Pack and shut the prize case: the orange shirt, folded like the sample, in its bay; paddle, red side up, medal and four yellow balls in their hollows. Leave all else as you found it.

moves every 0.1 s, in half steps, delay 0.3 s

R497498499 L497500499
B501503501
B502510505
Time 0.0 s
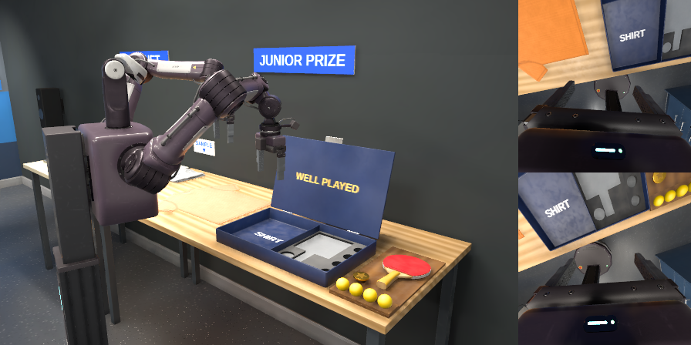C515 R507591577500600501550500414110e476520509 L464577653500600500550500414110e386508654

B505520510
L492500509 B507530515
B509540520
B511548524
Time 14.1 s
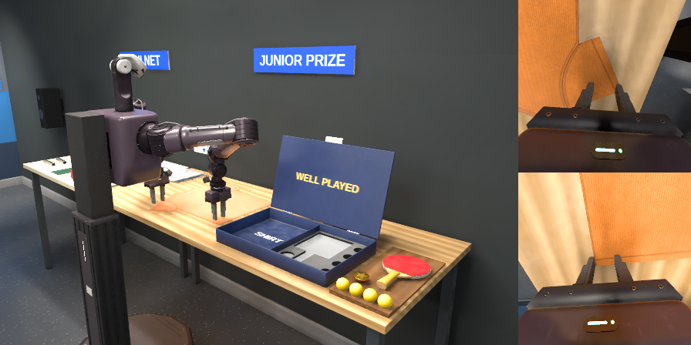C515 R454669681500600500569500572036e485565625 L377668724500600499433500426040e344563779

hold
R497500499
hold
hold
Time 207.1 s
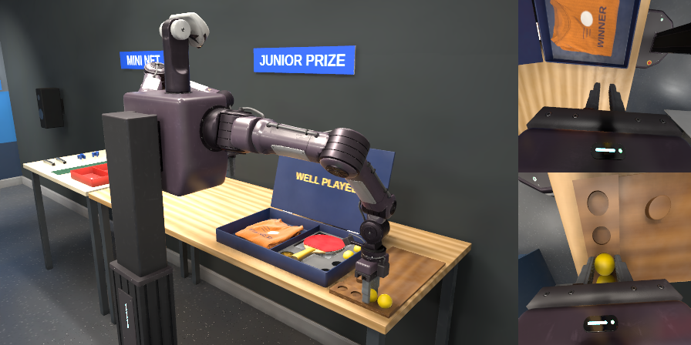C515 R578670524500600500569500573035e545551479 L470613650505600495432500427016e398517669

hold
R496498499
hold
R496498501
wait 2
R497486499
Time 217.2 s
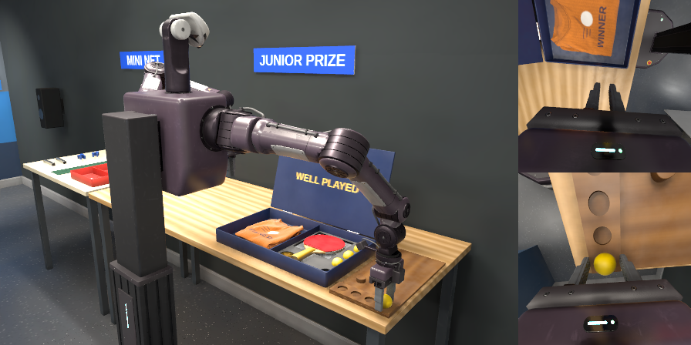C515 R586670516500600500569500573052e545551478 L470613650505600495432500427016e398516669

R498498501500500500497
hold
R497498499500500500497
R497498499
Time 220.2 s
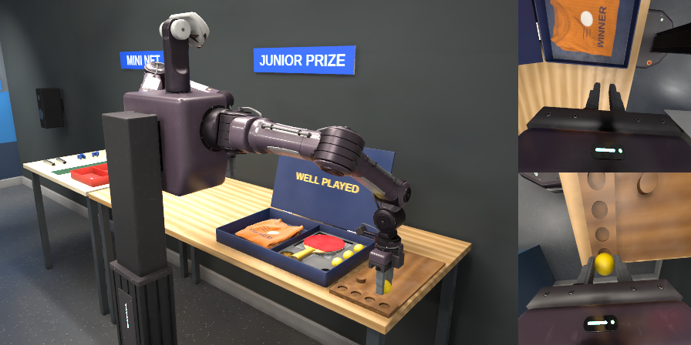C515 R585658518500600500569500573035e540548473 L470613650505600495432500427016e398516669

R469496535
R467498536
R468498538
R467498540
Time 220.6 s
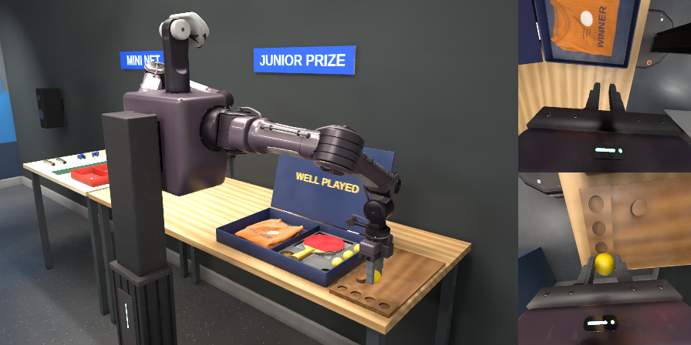C515 R579655526500600500569500573035e541548473 L470613650505600495432500427016e398516669

R465498541
R465498541
R464498543
R465498543
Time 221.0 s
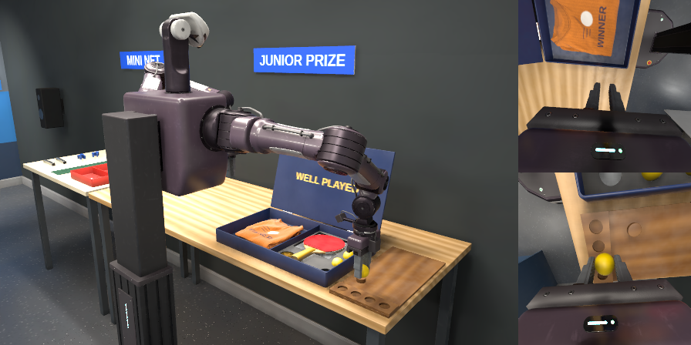C515 R572655534500600500569500573035e543549476 L470613650505600495432500427016e399516669

R465498541
R465498541
R467498540e522500537
R468498538e521498538
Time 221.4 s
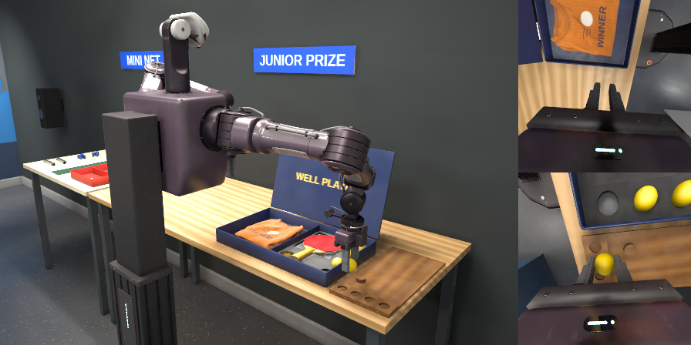C515 R565655544500600500569500573035e547550481 L470613650505600495432500427016e399516669

R472498536e517504532
R471502533
R472504530
R472512530
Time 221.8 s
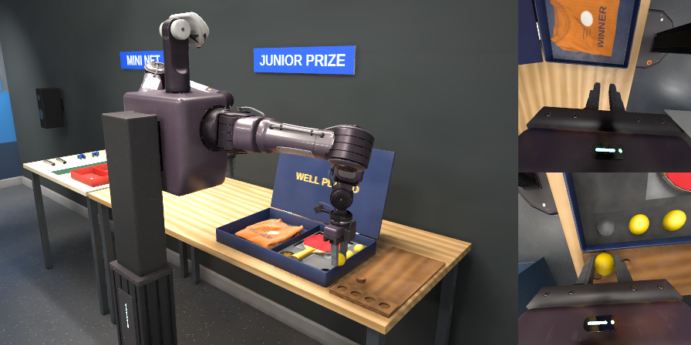C515 R558655553500600500569500573035e551551488 L470613650505600495432500427016e399516669

R474520529
R482526523
R489528512
R495526504
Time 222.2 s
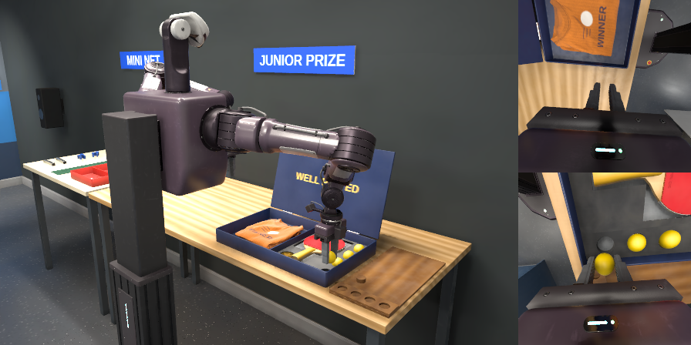C515 R553658560500600500569500573035e554553494 L470613650505600495432500427016e399516669

R497526499
R497526499
R497524499
R497514499
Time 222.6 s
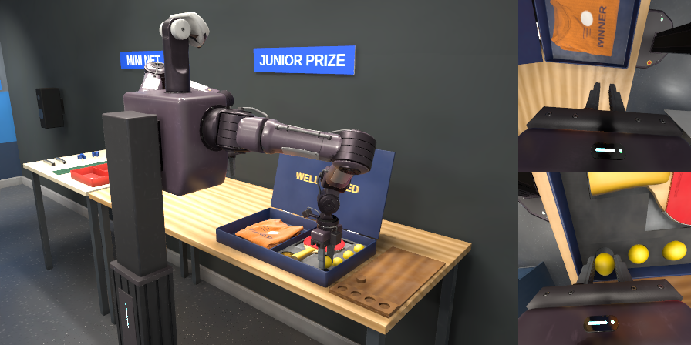C515 R552665561500600500569500573035e555555498 L470613650505600495432500427016e399516669

hold
hold
R499498498500500500512
hold
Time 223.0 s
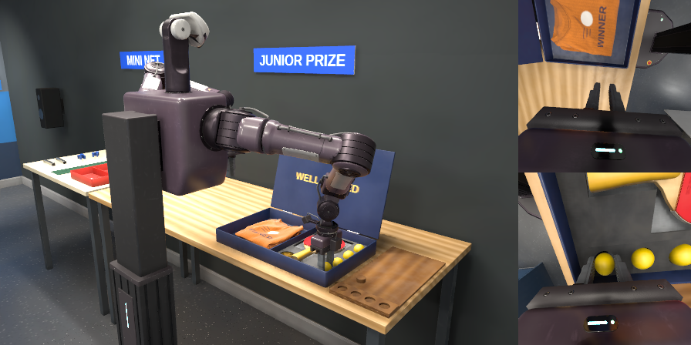C515 R551668561500600500569500573035e555557499 L470613650505600495432500427016e399516669

hold
R498498501
hold
hold
hold
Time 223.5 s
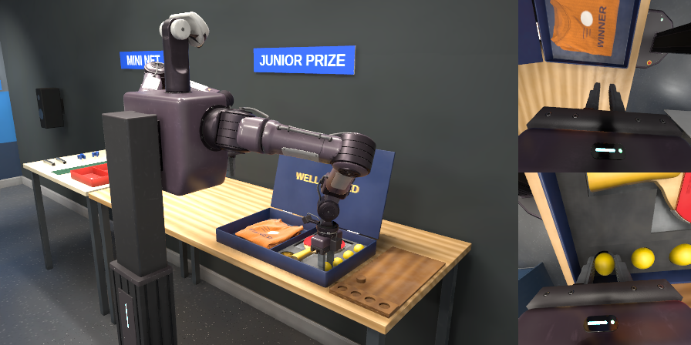C515 R552668561500600500569500573046e555557499 L470613650505600495432500427016e399516669

hold
R497494499 L497494499
R497482499e502482508 L497484499e504486501
R497468499e503466510 L497468499e504468501
R498454501e502458506 L497454499e502458499
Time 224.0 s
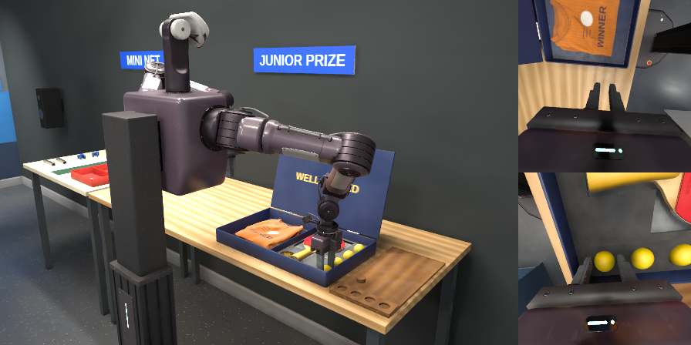C515 R552668561500600500569500573047e555557499 L470613650505600495432500427016e398516669

R497448499e501458502 L496448499e499458498
R497454499e501462502 L497454499e502460499
R497458499e501464504 L497460499e504462501
R499460498e502464506 L498462501e504462501
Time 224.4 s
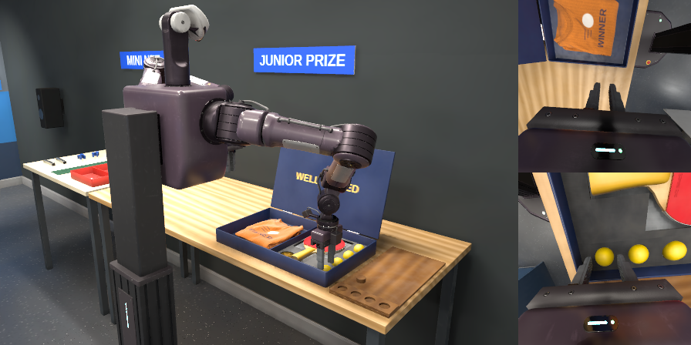C515 R552660561500600500569500573047e555548499 L470605650505600496432500427016e398508669

R500462500e502464506 L498462501e504464501
R497464499e502464506 L497464499e504464501
R497468499e502466508 L497468499e505466503
R497478499e501474510 L497480499e509472503
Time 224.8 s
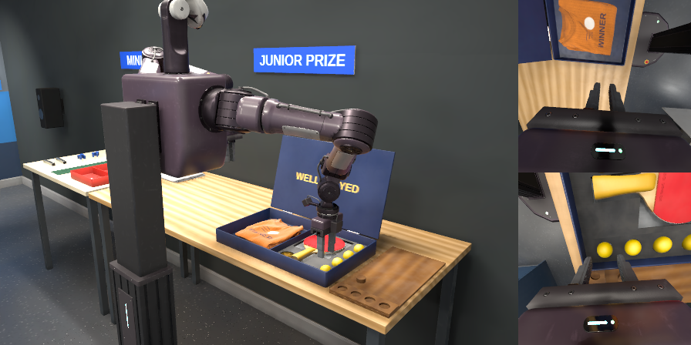C515 R552651561500600500569500573047e555539499 L470595650505600495432500427016e398499669

hold
hold
hold
hold
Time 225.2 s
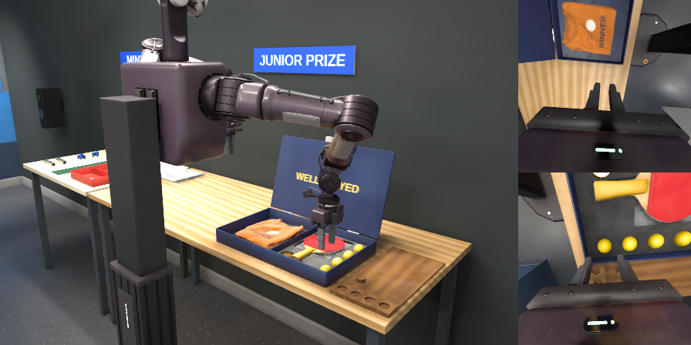C515 R552645561500600500569500573047e555534500 L470590650505600495432500427016e399494669

R497498499
R498490501502500499508 L492498501500500500540
R500474506 L487498506502500499540
R504462511504500501500 L483500512504500499540
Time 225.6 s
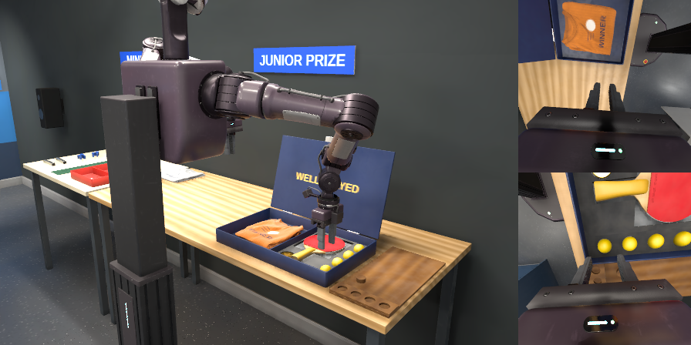C515 R552646561500600500569500573047e555534499 L470590650505600495432500427016e399494669

R504456513505498503500 L480500515504500499540
R502452514505498503500 L476500518504500499540
R503450516505500503500 L475500521504500499540
R504448520508500504500 L473500521504500499540
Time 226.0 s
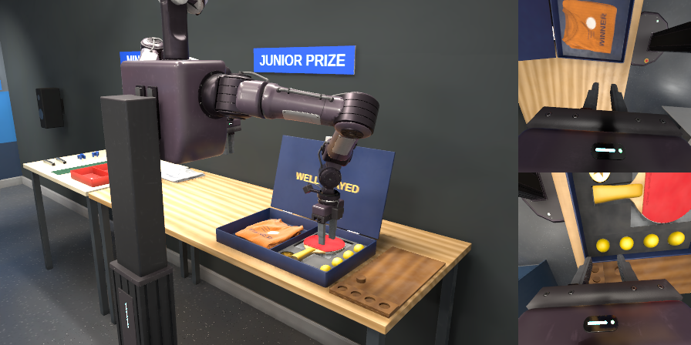C515 R553640563499600503569498573047e554532497 L468590652505600497432502427036e395495669

R505446522508498504500 L473500521504500499538
R508442525508498504500 L471500522504500499500
R507442527508500504500 L472500524506500498500
R505442530508500504500 L470500524506500498500
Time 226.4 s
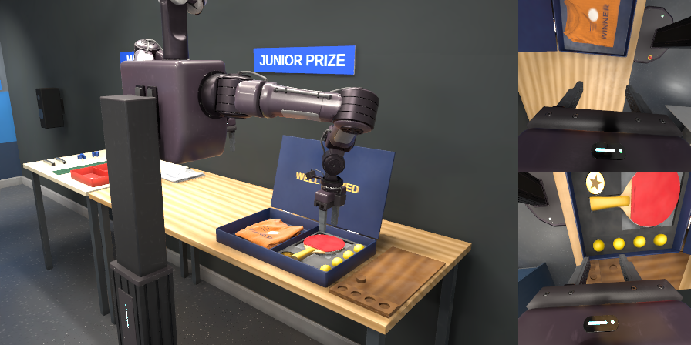C515 R554629567497600508568496573055e553529494 L463591657506600500432504427094e388497669

R506442532509498503500 L470500524506500498500e470506493
R507442534509498503500 L471500522504500499500
R507442535508498504500e507484517 L471500522504500499500
R509444539510498505500e510482518 L471500522506500498500
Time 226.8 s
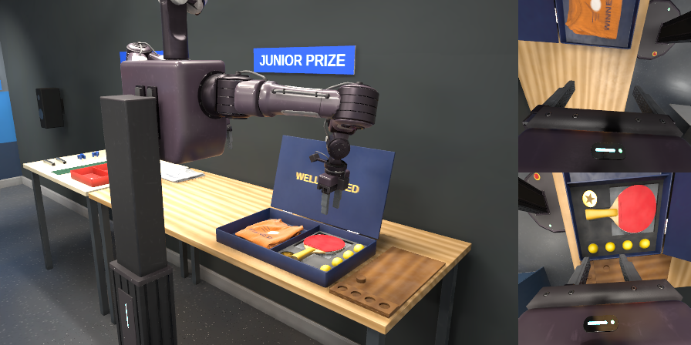C515 R556616573494599514568494573055e553526493 L457591662508600503432508427110e380499668

R510446543510500505500 L473500521
R510450543509500503500 L476500518504500501500
R508452544509498503500 L478500518504500501500e480522496
R508452546510498505500 L480500515504500499500e477526495
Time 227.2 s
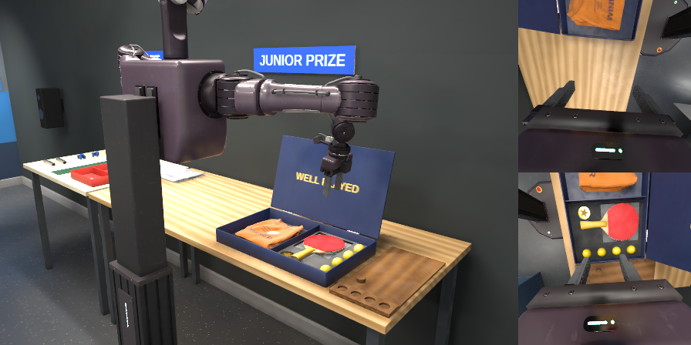C515 R558604582491597521567491574055e555523496 L451591667509599507432511428110e373502666

R509456548510498505500 L481500512504498499500e482522495
R510458549510498505500e509484533 L486498509e491512499
R510462549510500505500
R510462551511500503500
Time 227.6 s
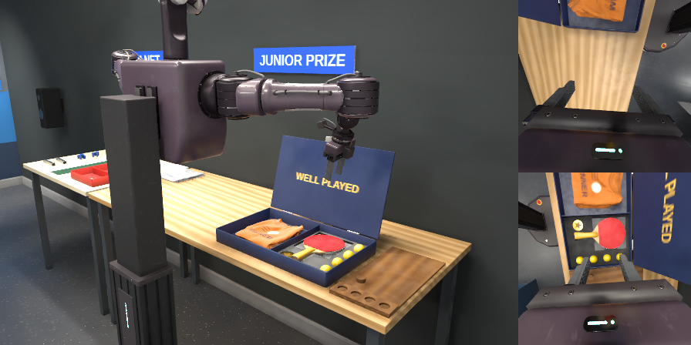C515 R560593592487595528567488574055e556522501 L447591671510599509432513428110e368507665

R510466556511498503500
R507466561510498505500
R506466563509500503500
R506468565509500503500
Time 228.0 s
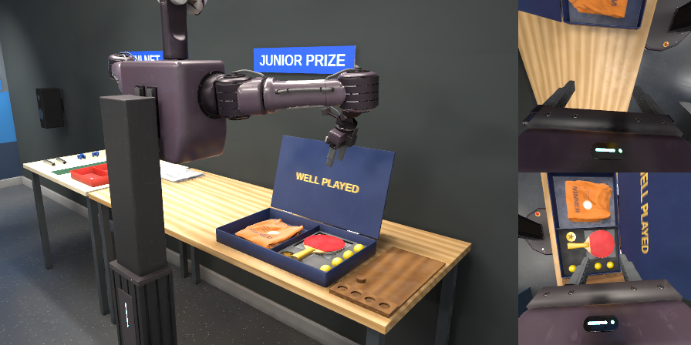C515 R563585604484592535566484573055e558519508 L446591672510599510432514428110e367508664

R506472565509498503500
R506476565509498503500
R508478565509500503500
R508482563509500503500
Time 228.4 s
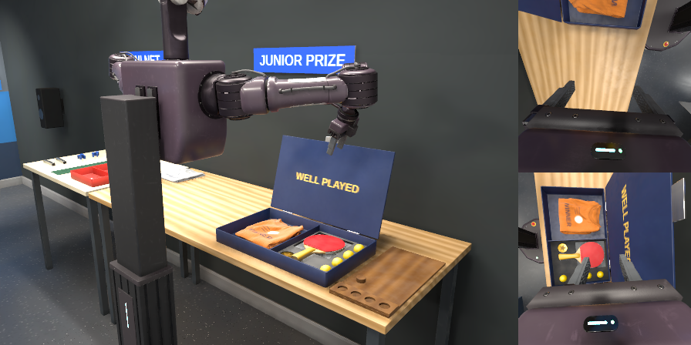C515 R565578618481589541566481572055e559517519 L446591672509599510432514428110e367508664

R509486560509498503500
R510490558509498503500
R511492553508500504500e491494556
R513496548507500502500e488494554
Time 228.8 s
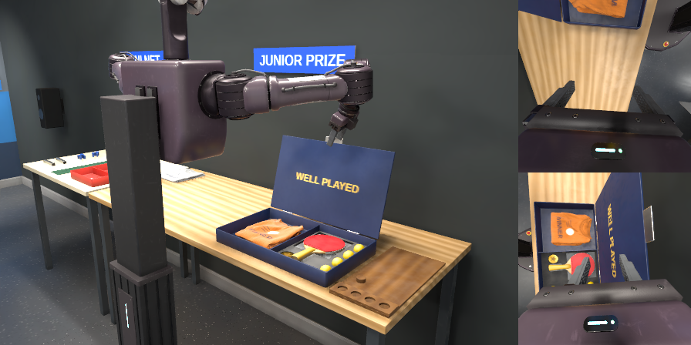C515 R567574633478586547566478572055e559517531 L446591672509599510432514428110e367508664

R515496546507500502500e486498555
R514500542505500503500e484498556
R514500542506500500500
R514500537506500500500
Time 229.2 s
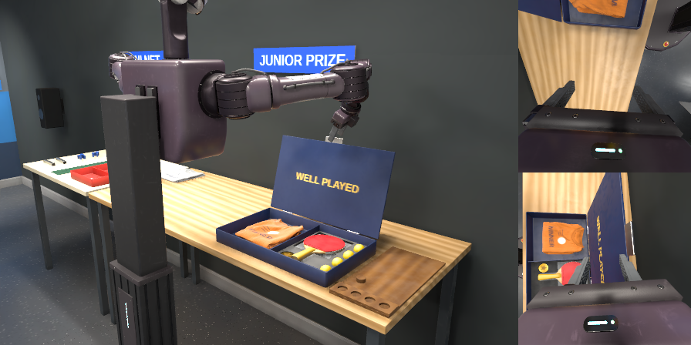C515 R570573645475582551566476571055e556516542 L446592672509599510432514428110e367508664

R512502532505500503500
R507502523
R502500508
hold
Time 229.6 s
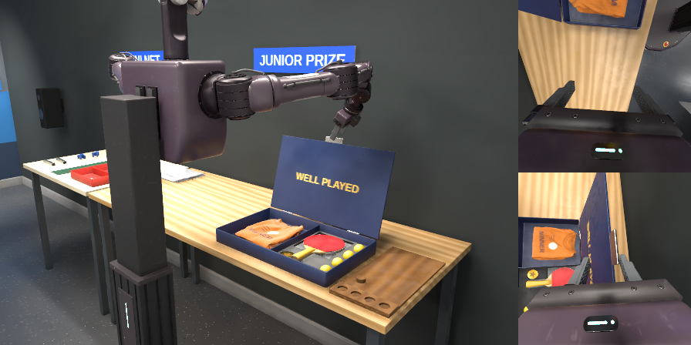C515 R574573655474580554566474570055e553516552 L446591672510599510432514428110e367508664

hold
R498498494
hold
hold
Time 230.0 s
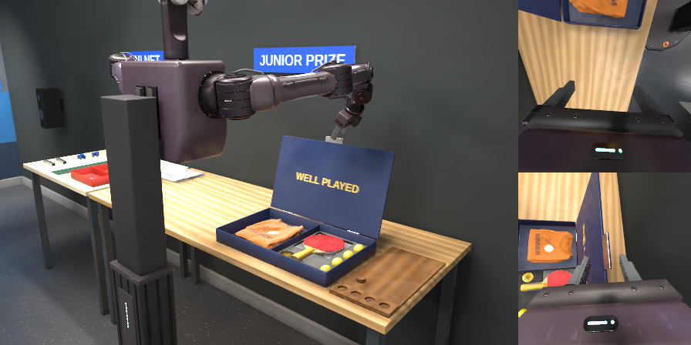C515 R575574657473579555566474570055e552516554 L446592672510599510432514428110e367508664

R496502495
hold
R498500494
hold
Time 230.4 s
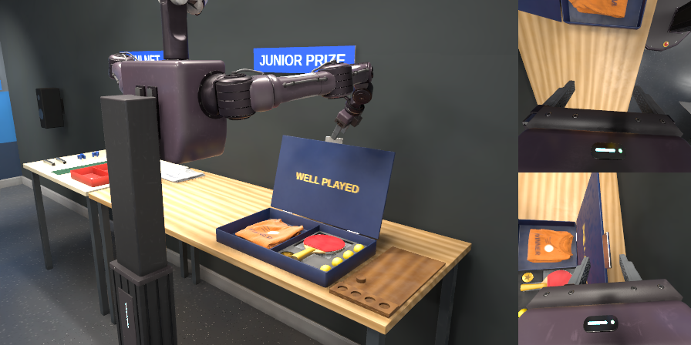C515 R575574657473579555566474570055e552516554 L446591672510599510432514428110e367508664

hold
R496506499
R493514504
R490518509
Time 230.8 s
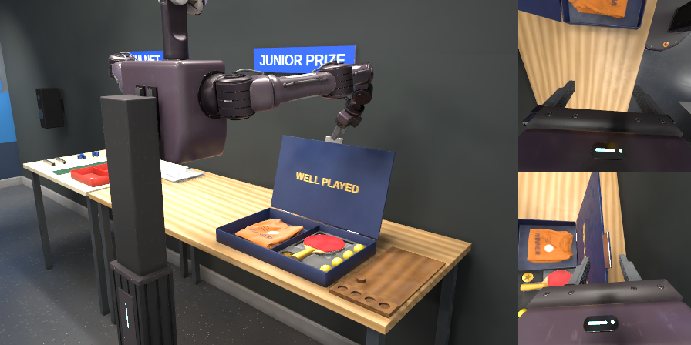C515 R575574657473579555566474570055e552516554 L446591672510599510432514428110e367508664

R489520512
R490524514
R490526514500500500477
R489524512
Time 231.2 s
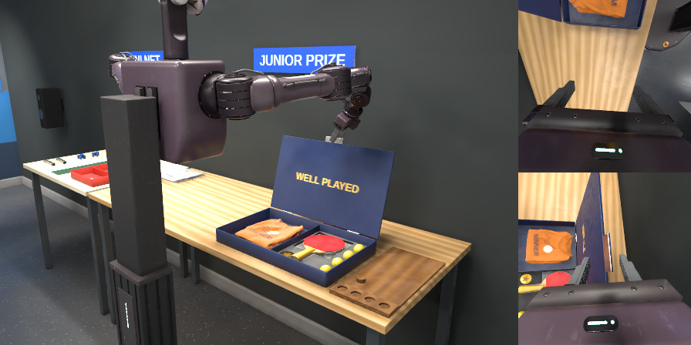C515 R573578660473579555566474570055e551518556 L446591672510599510432514428110e367508664

R489522512
R490520509
R491514505
R496508499
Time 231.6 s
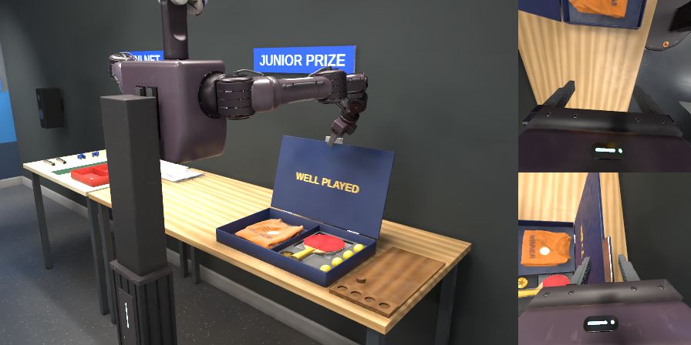C515 R572584664473579554566474570036e549521561 L446591672510599510432514428110e367508664

hold
hold
hold
hold
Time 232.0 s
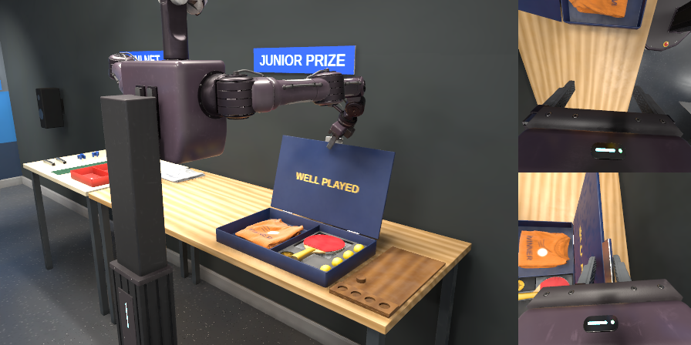C515 R571586665473580554566474570032e548522562 L446591672510599510432514428110e367508664

hold
hold
R498498494
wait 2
R492496488502500499500
R486494482503500497500
R482494476
R481492475504500499500
R479492475503500497500
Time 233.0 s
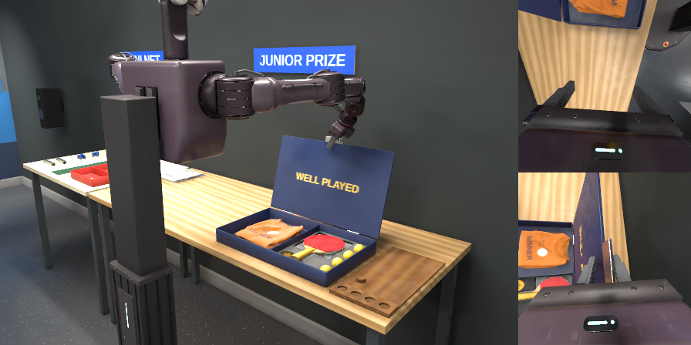C515 R570585665474579555566473570032e551522558 L446592673510599510432514428110e367508664

R479492475503500497500
R477492474505500496500
R476494472
R473494469503500497500
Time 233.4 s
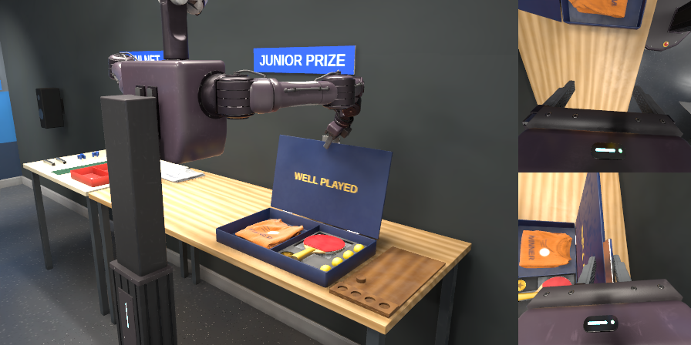C515 R566584660476579557565470569032e555524549 L446591672510599510432514428110e367508664

R473494469505500496500
R473496469505500496500
R473496469505500496500
R472498467505498496500
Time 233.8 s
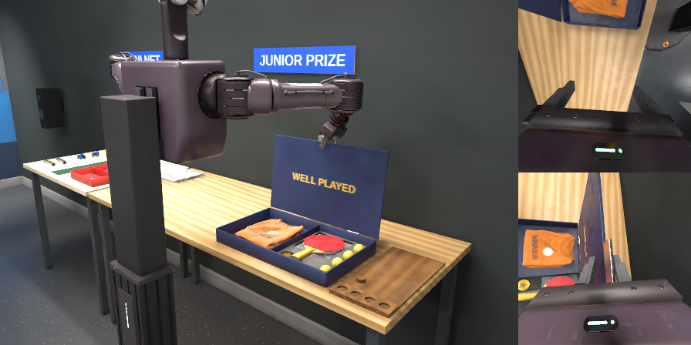C515 R561583654478578559565466568032e558526538 L446591672510599510432514428110e367508664

R471500467505498496500
R471500467505500496500
R471500467505500496500
R471502467505500496500
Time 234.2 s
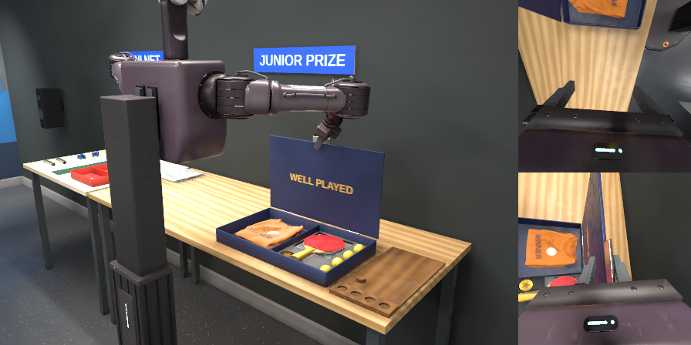C515 R555582648480576562563461567032e559527529 L446591672510599510432514428110e367508664

R471504467505500496500
R473504469505500496500e499502471
R473506469505500496500e498500469
R473508469505500496500
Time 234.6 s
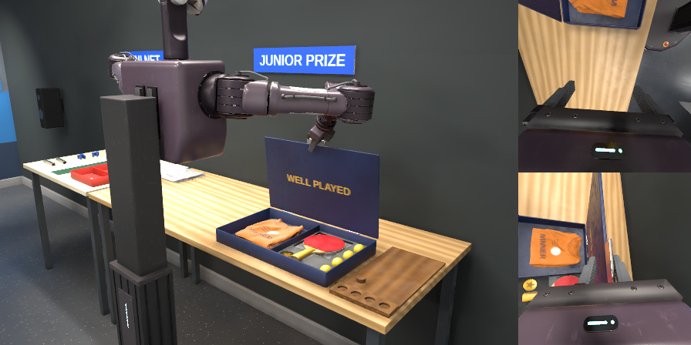C515 R548583641483574565562457565032e559529520 L446591672510599510432514428110e367508664

R474508471505500496500
R474506473505500496500
R477508474503498497500
R479508475503498495500
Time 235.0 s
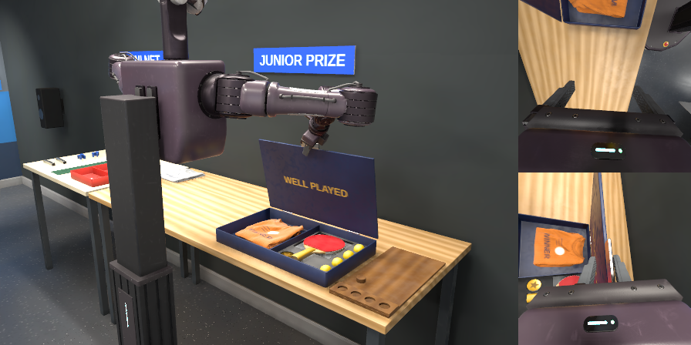C515 R542585635485572568561452564032e558530512 L446591672509599510432514428110e367508664

R480508477505500496500
R481508479503500497500
R481508481503500497500
R484508482
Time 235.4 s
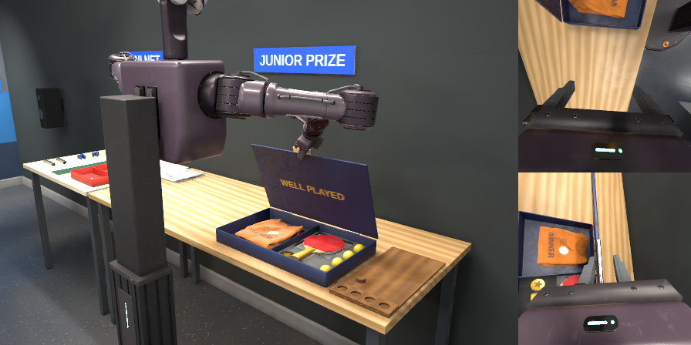C515 R538587630488570570559448563032e557531506 L446591672510599510432514428110e367508664

R486508483502500499500
hold
hold
R499498498
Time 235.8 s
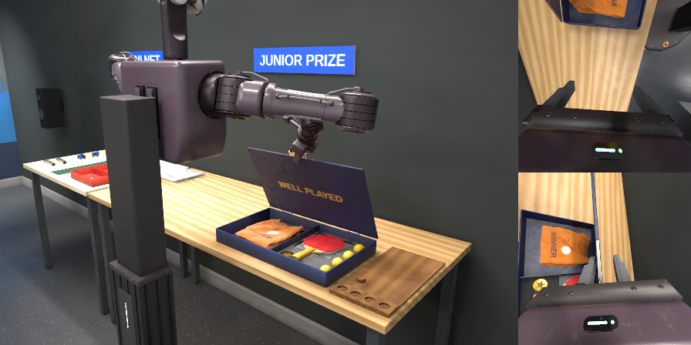C515 R534589626489569571558446561032e556532503 L446591672510599510432514428110e367508664

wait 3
R500498500501500497500
R501498502
hold
hold
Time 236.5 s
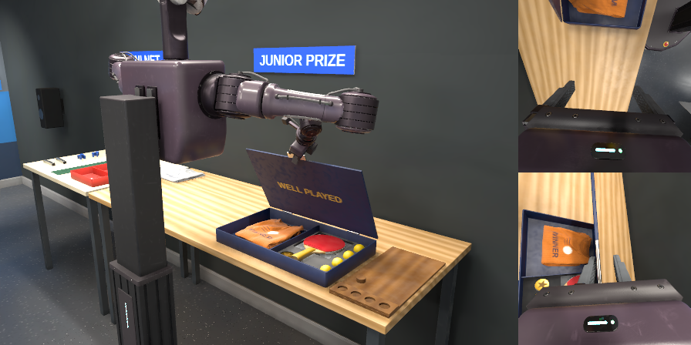C515 R533589625489569571558446561032e556532502 L446591672509599510432514428110e367508664

R496502495
R493504492502500499500
R487508485
R484508482503500497500
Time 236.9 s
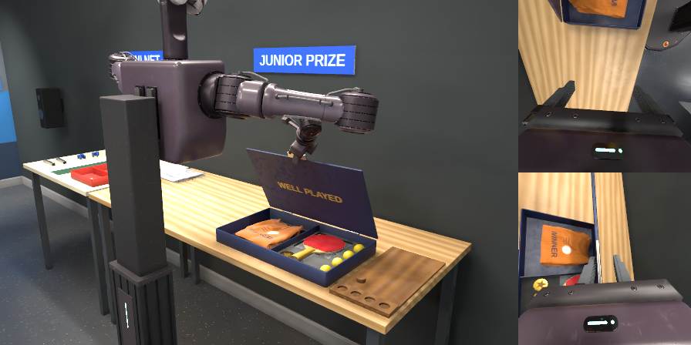C515 R533589626489569572557445561032e556532502 L446591672509599510432514428110e367508664

R482512478505500496500
R480514477505500496500
R477516474505500496500
R477518474505500496500
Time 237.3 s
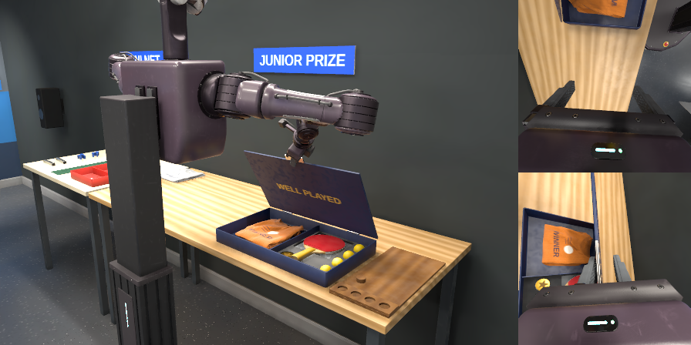C515 R530591622490567573556443560032e555533499 L446591672509599510432514428110e367508664

R477520474504500494500
R477520474504500494500
R477522474505500496500
R477522476505500496500
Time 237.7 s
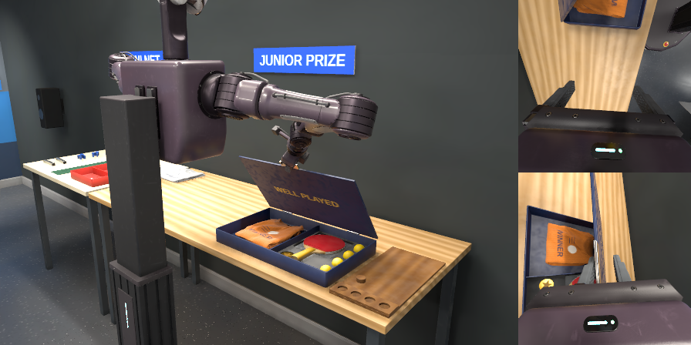C515 R525596617493565575554439558032e553534494 L446591672510599510432514428110e367508664

R477524476505500496500
R477524476505500496500
R479526475505500496500
R480526477505500496500
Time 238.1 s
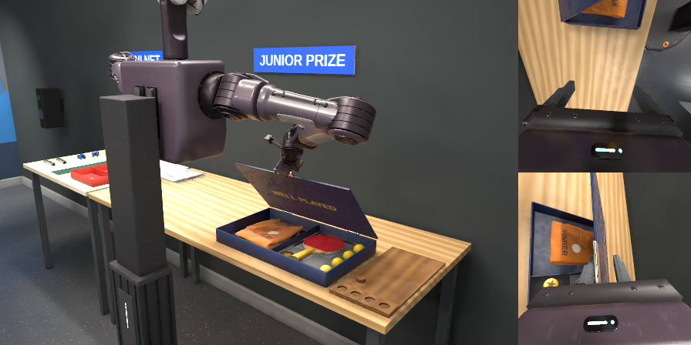C515 R521601612495563578552435556032e551535489 L446591672509599510432514428110e367508664

R480526477504500494500
R481528479504500494500
R481528479505500496500e499510503
R481528479505500496500
